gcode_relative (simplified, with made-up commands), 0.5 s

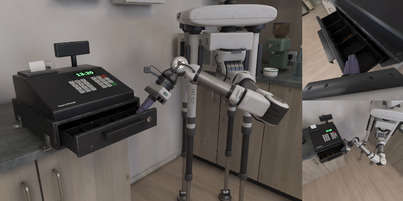R 570 -414 974, 27 -67 -70, -93 -37 0, 0. Camera 1446 -362 1298, -95 -1 -30, -1 100 -2

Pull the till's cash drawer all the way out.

G91 G1 X70.1 Y70.8 Z0.3 A-0.9 B-0.5 C6.8 S0.0
